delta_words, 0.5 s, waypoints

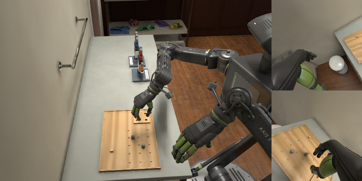R 27 807 844, 1 100 1, -93 1 -36, 31, tips 15 24 124, 24 70 126, 7 70 126, -10 40 66, -22 40 60. L 172 613 489, 0 100 0, 96 0 28, 96, tips 15 12 123, 21 -106 124, 4 -106 125, -13 -107 122, -28 -104 102. Base. Camera 949, -1 61 79, 100 1 0

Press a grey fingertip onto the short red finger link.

R right 1 down 67 near 83 ccw 2t500500500i500500500m500500500r500500500l500500500 L near 1 tipaway 0 B500500500
